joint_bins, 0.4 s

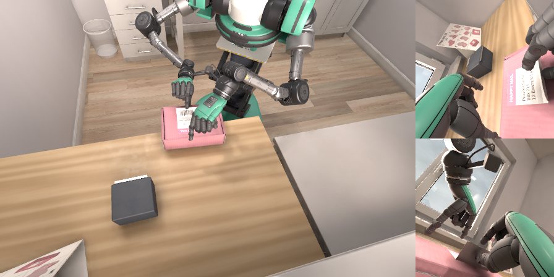R joints 63 51 -74 122 128 45 -68, 588 -31 867, 79 43 -43, 43 11 90, 5, tips 15 33 125, 15 61 126, 7 44 74, -10 40 66, -21 39 59. L joints 68 21 -40 101 25 -83 14, 654 69 859, 25 14 -96, -88 44 -17, 65, tips 15 8 124, 15 -101 125, 7 -44 74, -10 -40 66, -21 -39 60. Torso joints 123. Base. Camera 1024 229 1447, -50 -19 -84, -43 90 5

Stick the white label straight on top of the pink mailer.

128 128 128 128 128 128 128 13 128 128 128 128 128 128 128 128 128 128 128 128 128 128 128 114 154 117 166 116 149 103 173 128 128 128 128 128 128 128 128 128 128 128 128 128 128 128 128 128 128 128
